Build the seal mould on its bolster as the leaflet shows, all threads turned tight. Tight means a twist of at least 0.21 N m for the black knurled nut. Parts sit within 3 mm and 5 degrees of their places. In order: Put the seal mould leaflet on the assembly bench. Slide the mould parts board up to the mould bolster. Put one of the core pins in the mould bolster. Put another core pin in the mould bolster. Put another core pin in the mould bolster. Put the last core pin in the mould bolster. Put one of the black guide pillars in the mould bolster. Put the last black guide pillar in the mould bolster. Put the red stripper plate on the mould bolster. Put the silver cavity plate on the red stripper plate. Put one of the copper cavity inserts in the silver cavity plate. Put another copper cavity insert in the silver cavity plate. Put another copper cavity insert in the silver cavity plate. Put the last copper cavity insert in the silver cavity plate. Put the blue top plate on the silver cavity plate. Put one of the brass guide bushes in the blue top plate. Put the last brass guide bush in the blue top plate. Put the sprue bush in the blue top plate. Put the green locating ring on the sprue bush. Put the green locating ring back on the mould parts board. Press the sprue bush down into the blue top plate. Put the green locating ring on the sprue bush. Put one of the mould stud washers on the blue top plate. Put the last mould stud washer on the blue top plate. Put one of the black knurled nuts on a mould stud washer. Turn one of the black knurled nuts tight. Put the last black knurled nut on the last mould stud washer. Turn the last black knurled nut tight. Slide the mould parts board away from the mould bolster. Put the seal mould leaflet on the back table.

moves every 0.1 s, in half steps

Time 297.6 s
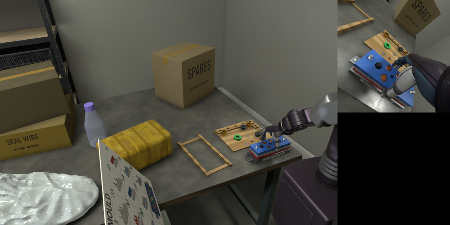C532 R597675450500600500466500594069t513498605i520579606m505580606r492534556l482533549e669610413

R497478508
R496462520t500503500i500497500m500497500l500500501
R493466534500504500500t500509501m500496500r500500499e484476503
R490482547500510500500t500504500m500496500r500499500
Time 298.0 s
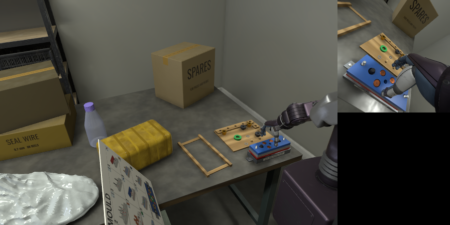C532 R597669454500600500467500594063t513502605i520577606m505578605r492534556l482533550e667607413

R489498564500512500500t500503500i500497500m500496500
R489508572500512500500i500499500m500498500
R487510576502512501500t501514499i499493500m500492499r500500498l500500499
R487510576502512501500t500502500i500497500m500495500r500501500l500499500
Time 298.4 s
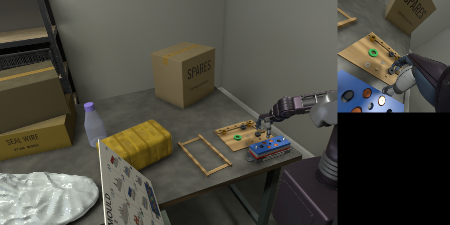C532 R595670469500600499475501597054t513507605i520574606m505573605r492533555l482533550e660607418

R489512577503512499500t500502500i500497500m500495500e453508528
R489512577503512499500t499502499i500497499m500495500r500500501e449506527
R487510576502510501500t500503500
R487510576502512501500t500504500i500495500m500495500l500501500
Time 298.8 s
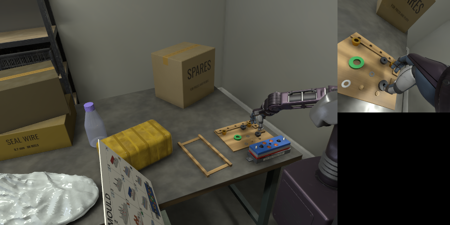C532 R593672483500600500482500598044t513511604i520570605m505567605r492534556l482532550e650609424

R490510575502512501500t500504500i500495500m500496500
R490512568502512501500t500504500i500495500m500496500
R492514550t500504500i500495500
R494514530503504499500t500508499i500496500m500496499r500500499l501500499
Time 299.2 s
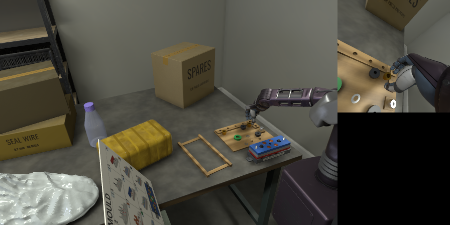C532 R590675499499600499490500600033t513516605i520563605m505561605r492534556l482533550e639615428

R497510514t500501500i500498500m501500500r500500499l501500500
R498504506r499500500
R499502502r500500501
Rm500501500
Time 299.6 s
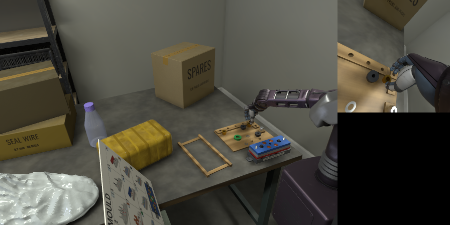C532 R590677501500600500491500600031t513518605i520561605m506561605r491534556l482533550e637617429

hold
hold
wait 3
R501508498
R501518496498502499500
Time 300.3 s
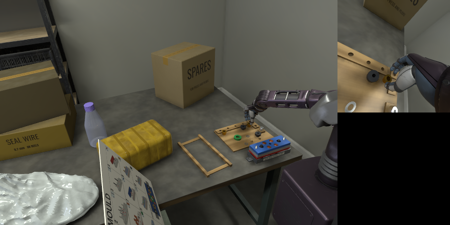C532 R590678501500600500491500600031t513518605i520561605m506561605r492534556l482533550e637617429

R501518496
R499514497500500500500
R499508497
hold
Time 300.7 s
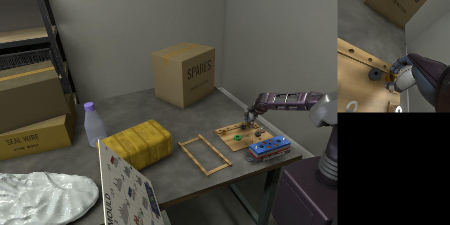C532 R591681501500600500491500600031t513518605i520561605m506561605r492534556l482533550e637619429

hold
Rt500506500i500496500m500495500
hold
Ri500496500
Rt500505500i500496500m500495500
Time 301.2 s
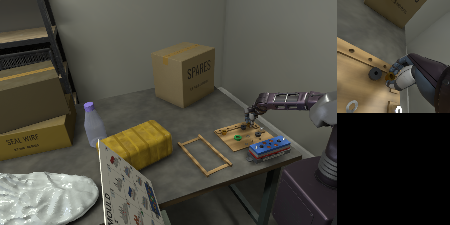C532 R591681501500600500491500600022t513523605i520557605m506557605r492534556l482533550e637619429

Rt500504500i500496500
Rt500505500i500496500m500495500
Rt500503499i500499500m500499500r500500499
Rt501510497i499496499m500497499r500500498l500500499
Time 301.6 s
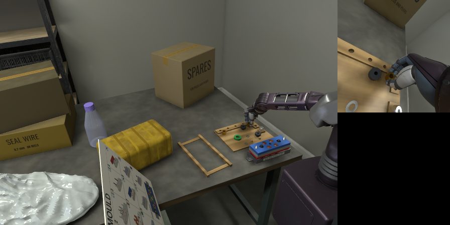C532 R591681501500600500491500600017t513524605i520555606m506553606r492534556l482533550e637619429

Rt502517494i499493498m499494497r500500497l500500498
Rt502518494i499491497m499493497
Ri499489496m499492496r500500497l501500498
Rm500493497l501500498
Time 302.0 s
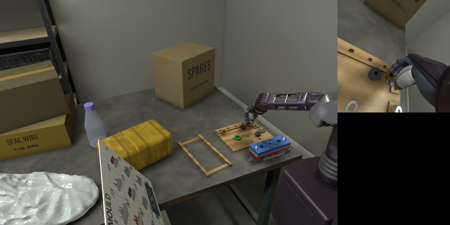C532 R591681501500600500491500600014t513527604i520555605m505552604r492534553l482533548e637619429

Rr500500498
Rr500500498l500500498
hold
Rm500494498r500500498l500500498
R501492492500502500500
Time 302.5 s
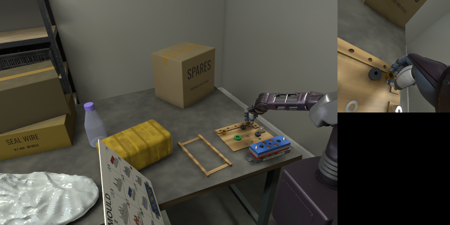C532 R591681501500600500491500600014t513527604i521555605m505552604r492533550l482533545e637619429

R504478480e513474494
R514468458500506500500r500501499l500501499
R526466429500512500500
R534468406500516500500
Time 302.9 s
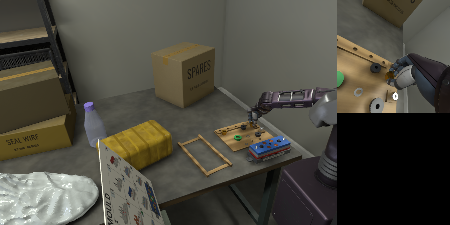C532 R594676493500600500496500600014t513527604i521555605m505552604r492534549l482534544e644612427

R537468394500516500500r499501499l500501499
R535468394498516499500e566466461
R538466393498518499500e558466458
R536468398498518499500e554472459
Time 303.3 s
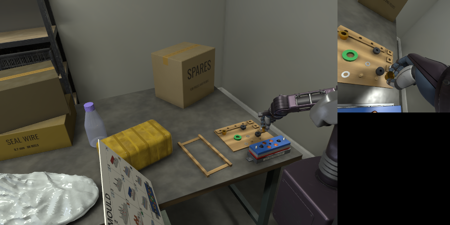C532 R601670472500600501508500600014t513527604i521555605m505552604r491535548l482535543e658605418

R534470404498516499500r500501499e549482461
R527480420498512499500e535488470
R518494445498508499500
R508502469
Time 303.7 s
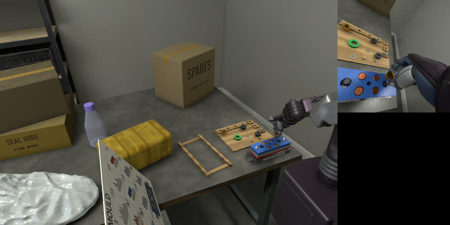C532 R607666456500600501517500599014t513527604i521555605m505552604r491536547l482535543e666603412

R503502486498502499500
R499500496
hold
hold
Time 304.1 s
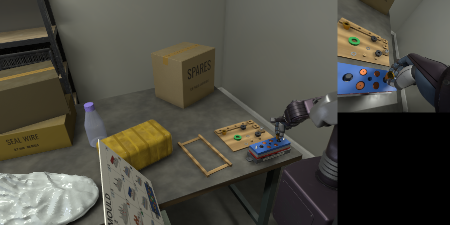C532 R608666454500600500518500598014t513527604i521555605m505552604r491536547l482535543e667603412

hold
hold
Rt503517494i497489497
hold
hold
